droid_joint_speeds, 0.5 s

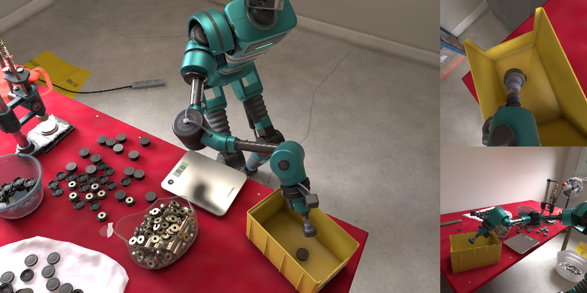R joints 101 37 -64 86 44 -70 -137, 690 -229 127, 66 2 -75, 2 -100 0, 0. Torso joints 313. Camera 963 -620 935, -57 31 -76, 48 88 0

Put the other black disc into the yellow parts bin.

[0.03, -0.37, -0.12, -0.82, 0.21, 0.19, -0.35, 1.00, 0.000]
